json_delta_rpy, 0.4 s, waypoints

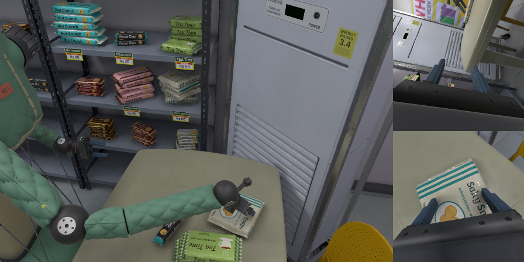R 1033 -170 53, 35 45 -82, 79 -62 0, 101. L 385 147 53, 99 -12 0, 0 0 -100, 59. Camera 896 -996 1010, -4 81 -58, 100 5 0

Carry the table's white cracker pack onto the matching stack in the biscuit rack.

{"right": {"position": {"x": -24.4, "y": 32.1, "z": -7.4}, "rotation": {"roll": -0.1, "pitch": 0.0, "yaw": 2.2}}, "left": {"position": {"x": 0.8, "y": -0.1, "z": -0.2}}}
